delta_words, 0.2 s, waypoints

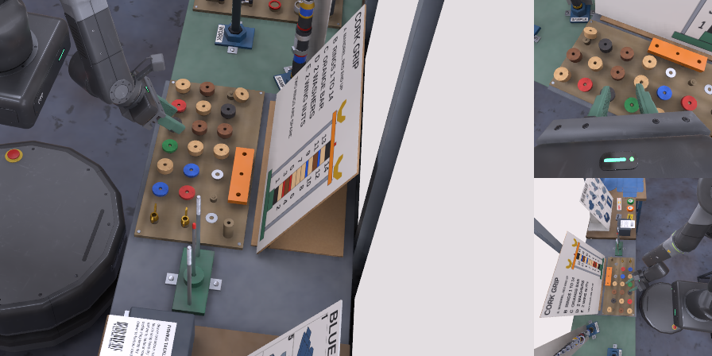R -95 1329 1162, 62 76 19, 37 -7 -93, 42. Base. Camera 1402, 6 79 61, 100 -7 0

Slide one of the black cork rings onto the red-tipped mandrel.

R left 4 down 20 away 29 tipaway 5 cw 4 tipright 3 B500500500
